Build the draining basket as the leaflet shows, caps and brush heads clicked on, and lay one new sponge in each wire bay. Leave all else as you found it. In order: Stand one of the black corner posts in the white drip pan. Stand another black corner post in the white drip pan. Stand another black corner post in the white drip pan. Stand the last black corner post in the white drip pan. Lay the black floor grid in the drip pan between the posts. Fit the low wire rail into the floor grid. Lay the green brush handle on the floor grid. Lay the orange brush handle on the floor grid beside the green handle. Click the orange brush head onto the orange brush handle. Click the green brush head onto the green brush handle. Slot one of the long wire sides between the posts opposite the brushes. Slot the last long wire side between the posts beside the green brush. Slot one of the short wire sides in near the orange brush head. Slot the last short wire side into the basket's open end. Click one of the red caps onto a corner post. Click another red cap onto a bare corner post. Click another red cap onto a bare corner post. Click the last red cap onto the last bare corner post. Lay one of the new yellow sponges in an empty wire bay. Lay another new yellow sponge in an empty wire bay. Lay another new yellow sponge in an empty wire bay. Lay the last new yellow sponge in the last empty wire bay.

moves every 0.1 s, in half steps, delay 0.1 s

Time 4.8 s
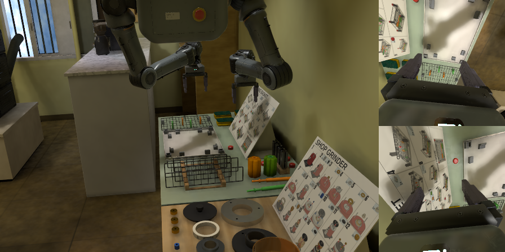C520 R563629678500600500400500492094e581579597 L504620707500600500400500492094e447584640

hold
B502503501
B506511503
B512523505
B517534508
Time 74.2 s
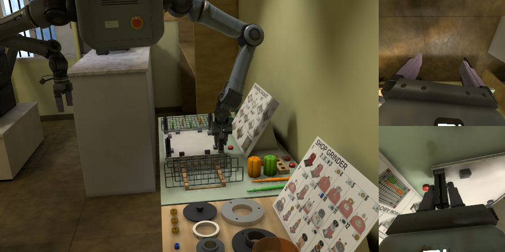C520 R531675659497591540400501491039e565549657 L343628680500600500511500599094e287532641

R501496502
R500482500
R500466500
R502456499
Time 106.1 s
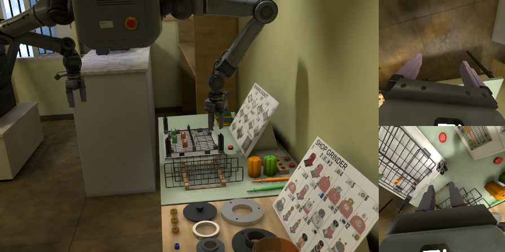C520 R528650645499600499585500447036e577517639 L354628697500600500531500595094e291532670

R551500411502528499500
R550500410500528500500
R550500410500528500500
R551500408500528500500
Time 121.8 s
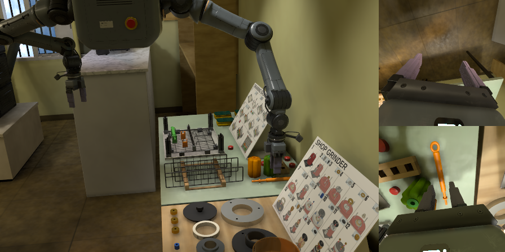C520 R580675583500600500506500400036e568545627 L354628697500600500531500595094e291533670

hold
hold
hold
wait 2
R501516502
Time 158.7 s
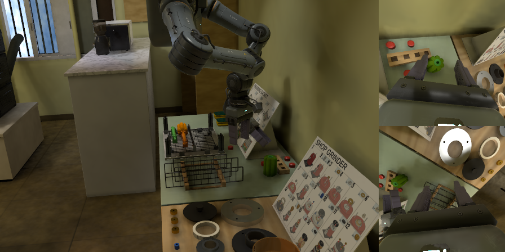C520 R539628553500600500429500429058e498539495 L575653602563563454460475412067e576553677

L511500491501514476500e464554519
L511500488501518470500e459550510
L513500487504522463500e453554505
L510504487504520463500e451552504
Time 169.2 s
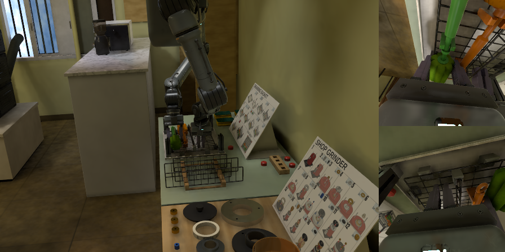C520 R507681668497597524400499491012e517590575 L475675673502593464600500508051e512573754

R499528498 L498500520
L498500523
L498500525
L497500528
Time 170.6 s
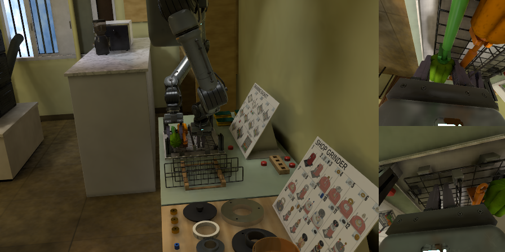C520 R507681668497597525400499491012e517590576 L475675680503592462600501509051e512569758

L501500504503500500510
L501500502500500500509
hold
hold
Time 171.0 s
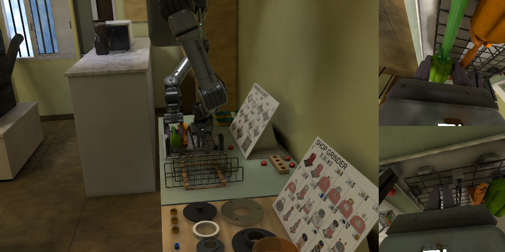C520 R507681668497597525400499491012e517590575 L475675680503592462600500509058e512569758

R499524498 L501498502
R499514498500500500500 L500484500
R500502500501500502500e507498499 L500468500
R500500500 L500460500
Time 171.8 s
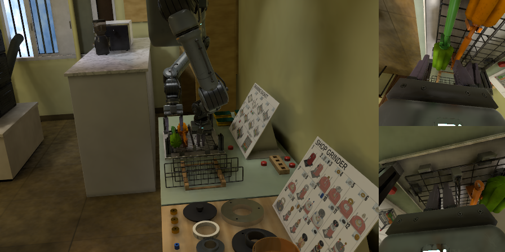C520 R507678668497597525400499491012e518590575 L475662680503592462600500509060e513565762

R509460464499500498500 L500436500
R518464436496498498500 L500446500
R522466414494498499500 L499464498
R526464403493498501500e503484422 L500482497500500500500
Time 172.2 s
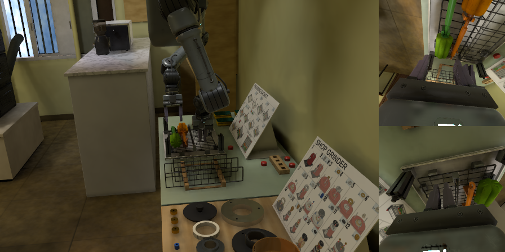C520 R510669658497597523400500490012e518589565 L475650680503592462600501509060e512559766

R527464400493496501500
R528464402493496498500
R525464402493498498500
R525464402493498501500
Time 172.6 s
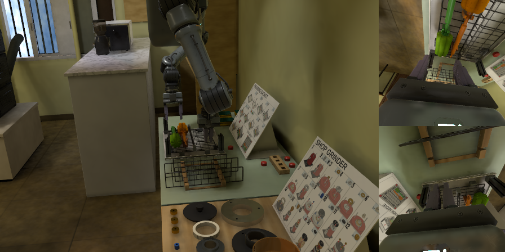C520 R516660636498598518401500488012e518585547 L475648680503592462600501508060e511558767

R528464402493496501500
R528464402493496498500e507458430
R525464402494496499500
R525464402493498501500
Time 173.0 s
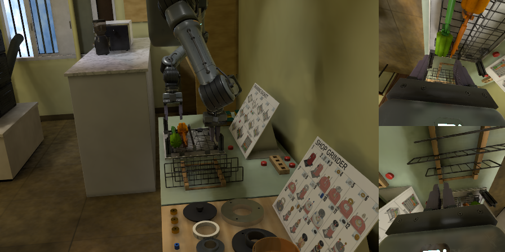C520 R522651611498599513401500485012e518574527 L475648680503592462600501509060e511558767

R527464400492498499500
R526464403493496498500
R525464402494496499500
R527464400493498501500
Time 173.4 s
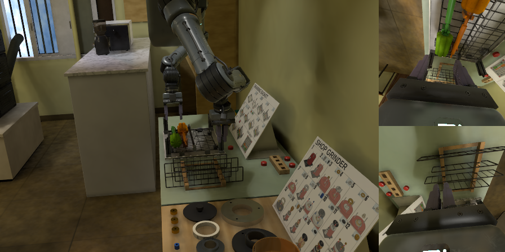C520 R528643592499600509401500483012e516565515 L475648680503592462600501509060e511558767

R526464403493498501500
R528462405494496499500
R526462403493496498500 L500500500
R525466404493498498500
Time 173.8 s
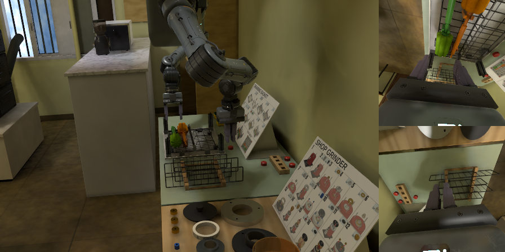C520 R534635570499600504402500481012e509549502 L475648680503592462600501509060e511558767

R522468414494498499500
R519474435
R511484457497498500500
R506494479
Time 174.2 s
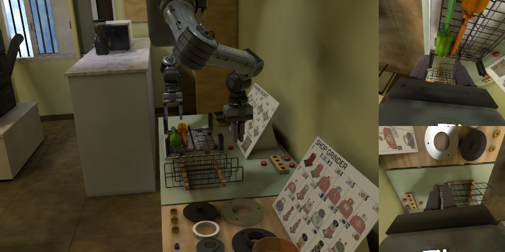C520 R538628553499600501402500480012e501536495 L475648680503592462600501509060e511558767

hold
R500500500
hold
hold
B498495496
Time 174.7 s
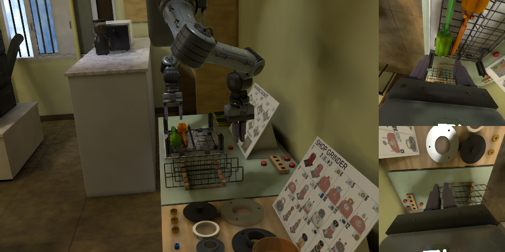C520 R538628551500600500402499479012e500534494 L475648680503592462600501509060e511558767

B494485489
B489474480
B485465472
B482457466
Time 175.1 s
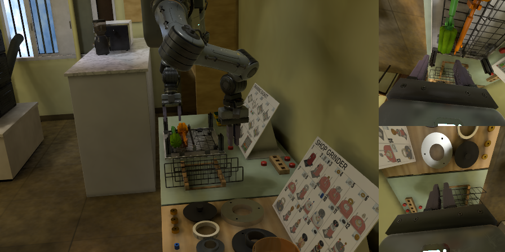C520 R530628542499600500401499484012e492534488 L473648673501592462600501504060e512558760

B479451461
B477446457
B475443454
B474441453
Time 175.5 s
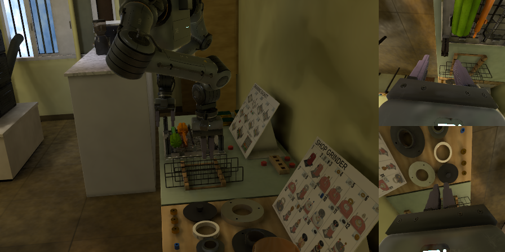C520 R505628516499600500400499496012e462534469 L464648654496592462600501492060e514558737

B474442453
B475444455
B478448458
B481454463
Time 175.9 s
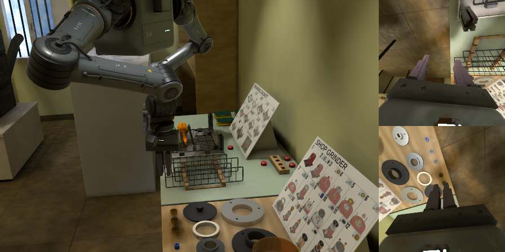C520 R472628491499600500401499510012e422534451 L451648633491592463597501477060e513558708

B483461469
B487469476
B491479483
B496489491
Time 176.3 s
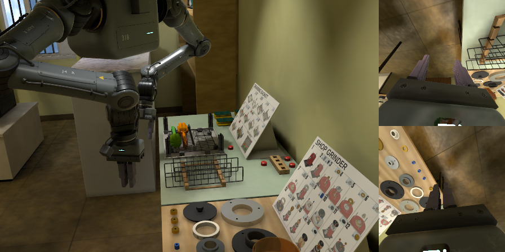C520 R449628478499600500402499519012e394534441 L441648621487592464595501469060e509558689

hold
hold
hold
R499500498
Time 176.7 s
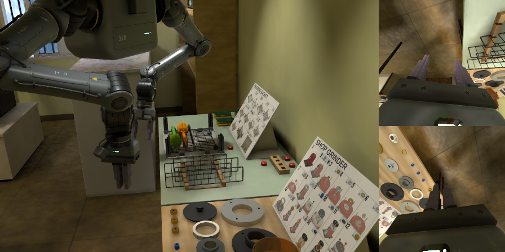C520 R448628477500600500402500520012e389534440 L441648620487593464595501468060e509558686

hold
hold
hold
L517502496502508496460
L538506489504518492500
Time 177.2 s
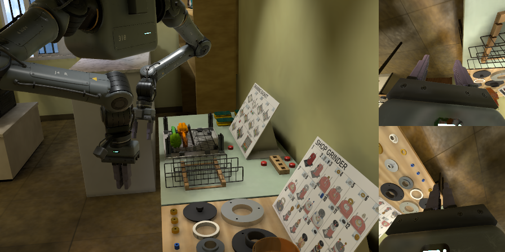C520 R448628477499600500402499520012e390534440 L441648620487592464595501468060e509558686

L561510483507530489500
L577512478509538485500
L589512476510544484500
L592514473512548483500
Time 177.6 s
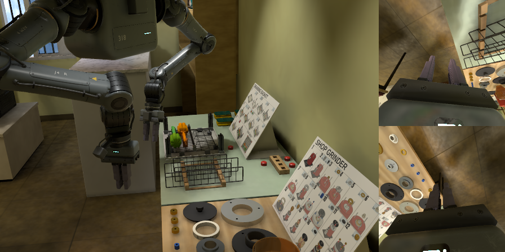C520 R448628477500600500402500520012e389534440 L454650617489595471586494449028e516554684

L596514472512548483500
L595514474511548485500e550484466
L596514475513550487500e551490458
L596514475513550487500e546500452
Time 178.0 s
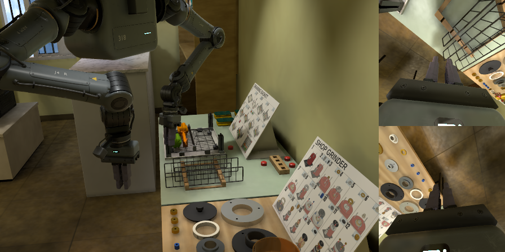C520 R447628477499600500402500520012e389534440 L475653611493598483560490421020e527550679

L592514476514548489500
L590514477515546490500
L579512479513540494500
L560514484512532495500
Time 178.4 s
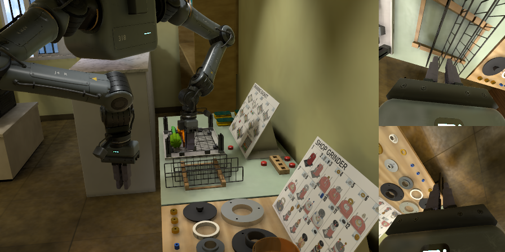C520 R447628477499600500402499520012e389534440 L496656605498600494526495404020e536550668

L533520493507520496500
L515524496503510497500
L504526499
L500524500
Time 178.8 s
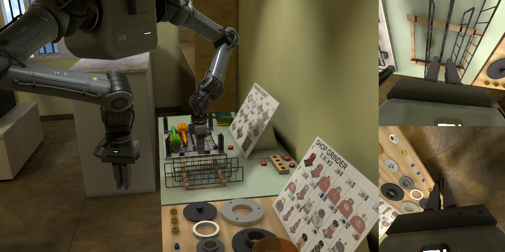C520 R447628477499600500402499520012e390534440 L505660603500600500509500400020e539552661

L498514501
L498504501
hold
hold
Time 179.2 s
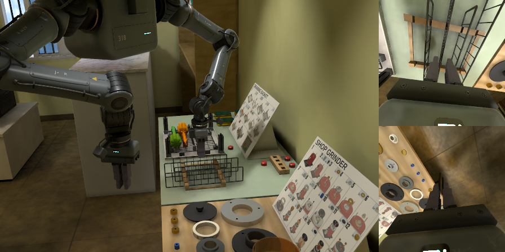C520 R447628477499600500402499520012e390534440 L505664603500600500509500400020e539554661

hold
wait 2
L503510497503500500500
L506520495507500502500
L503528495
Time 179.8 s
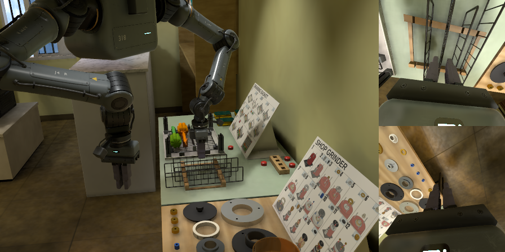C520 R447628477499600500402499520012e389534440 L506665603500600502509502400020e539554660

L502532499
L500534503e499512486
L500534503
L500534500
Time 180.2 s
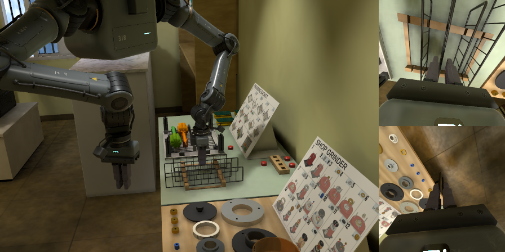C520 R447628477499600500402499520012e390534440 L506673602499600503509503400020e538558656

L500534503
L498534501
L500534500
L501532502
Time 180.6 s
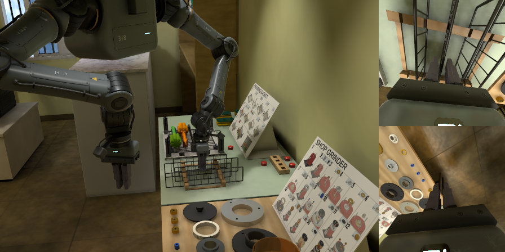C520 R447628477499600500402499520012e390534440 L506680603499600503509503400020e537561653

L498526501
L500514500
hold
hold
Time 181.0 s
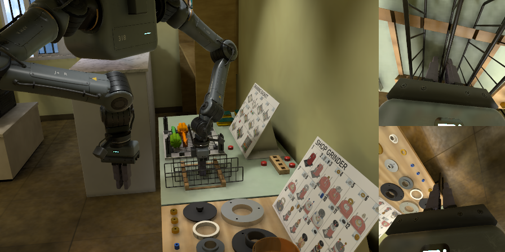C520 R447628477499600500402499520012e390534440 L506685603499600503509503400020e535564652

L500500500500498500480
hold
L500500500500500500500
hold
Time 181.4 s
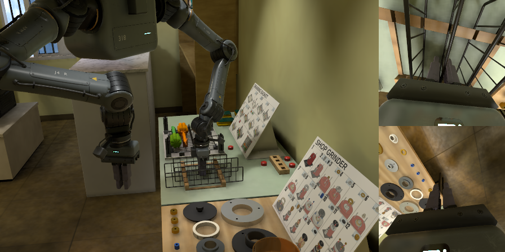C520 R447628477499600500402499520012e389534440 L506685603499600503510503401010e535564652

hold
hold
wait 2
L500482500
L500464500
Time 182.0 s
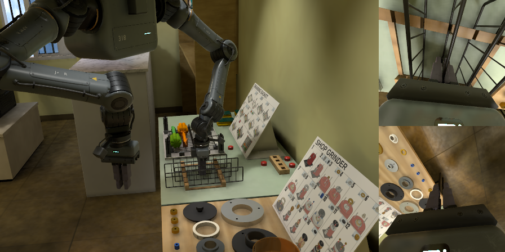C520 R447628477499600500402499520012e389534440 L506685603499600503510503401008e535564652

L501450502
L500436500
L500418500
L502406506500504500500e519454523
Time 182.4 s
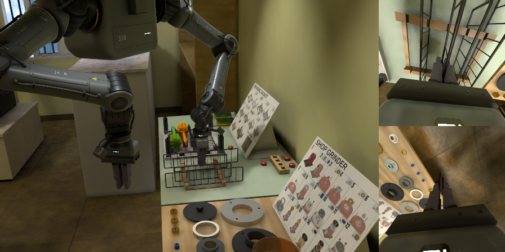C520 R447628477499600500402499520012e389534440 L506672603499600503510503401008e537559656

L506408526500512500500
L512422549501524502500
L515452578501536502500
L521478594500544500500
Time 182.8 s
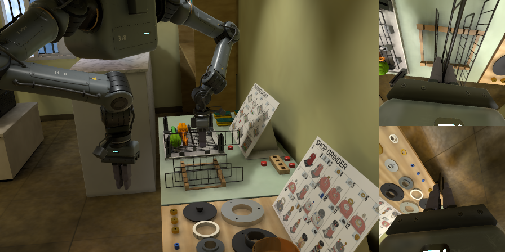C520 R447628477500600500402500520012e389534440 L508653610500600503496503400008e540547665

L523492600498548501500
L523498603498548501500
L523500603498548501500
L523500603498550501500
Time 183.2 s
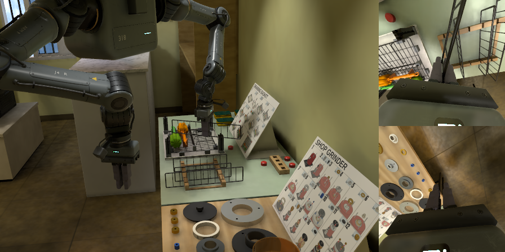C520 R447628477500600500402499520012e389534440 L513652633500600503461502408008e532531684

L524500602499550498500
L524500602499550498500
L524500602500550500500
L523500600498548501500
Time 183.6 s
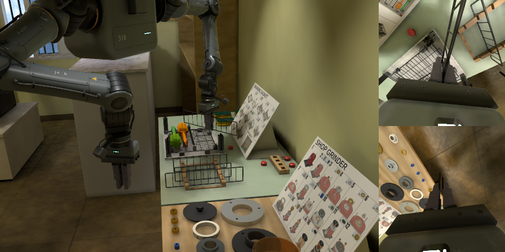C520 R447628477499600500402499520012e389534440 L518652656501600502429502429008e522518695

L523500600498548501500
L521498602500548500500
L523498600500548500500
L523500597500548500500e486486509
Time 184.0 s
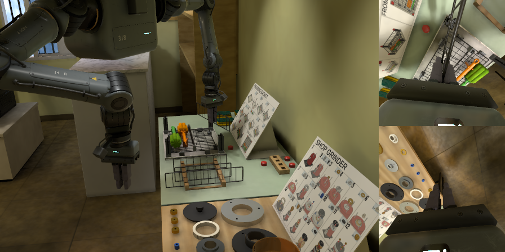C520 R447628477499600500402499520012e389534440 L523652678500600501409501460008e516510699

L522502586500542500500e488494507
L515504568500532500500
L509510542500520500500
L504518520500510500500
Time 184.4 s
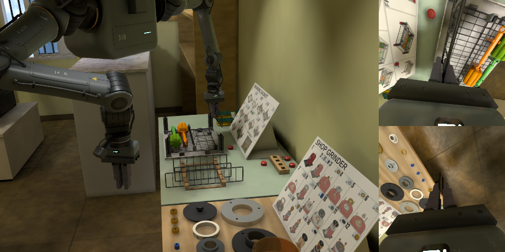C520 R447628477499600500402499520012e389534440 L527652696500600500401500487008e514508700

L502522506500504500500
L500522503
L500512500
hold
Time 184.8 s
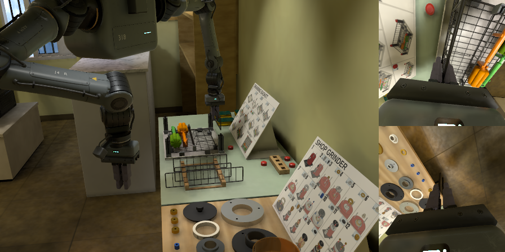C520 R447628477499600500402499520012e389534440 L528657697500600500400500490008e516512698

hold
hold
L500500500500502500500
hold
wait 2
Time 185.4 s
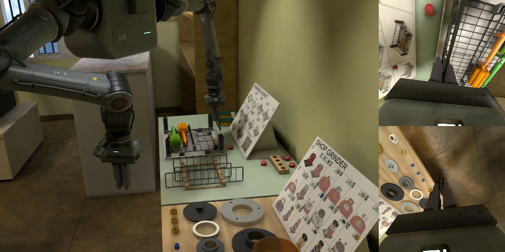C520 R447628477499600500402499520012e390534440 L527657697500600500400500491008e517512698

L499506498501500502500
L499514496
L500514497
L500512500
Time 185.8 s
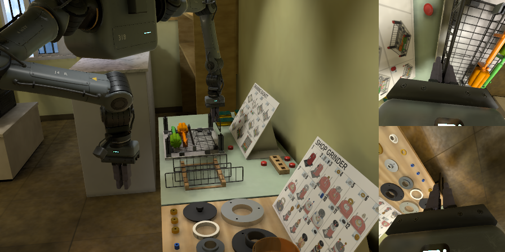C520 R447628477499600500402499520012e390534440 L527659696499600500400500491008e518514697

L498512501
L500512500
L500512500
L498510501
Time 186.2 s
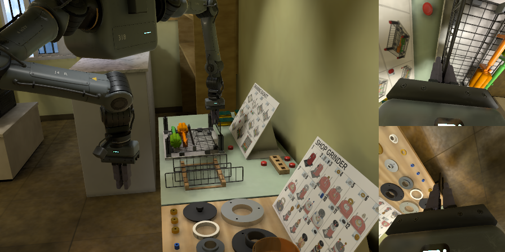C520 R447628477499600500402499520012e390534440 L527662697500600500400500491008e519517696

hold
hold
hold
L500514500
L500530500
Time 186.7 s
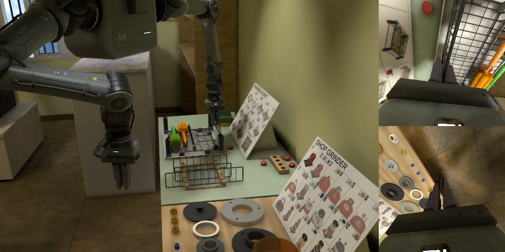C520 R447628477499600500402499520012e390534440 L527663697500600500400500491008e520518696

L502538499
L500538500
L500538500500502500500
L500536500
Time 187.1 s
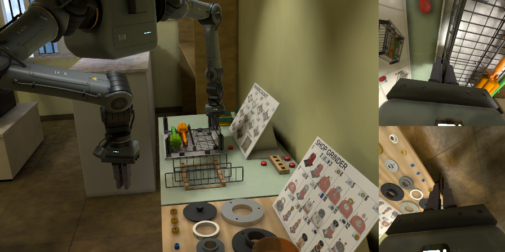C520 R447628477499600500402499520012e390534440 L527671697499600500400499491008e523525692

L500528500
L500518500
L500512500
L501510502
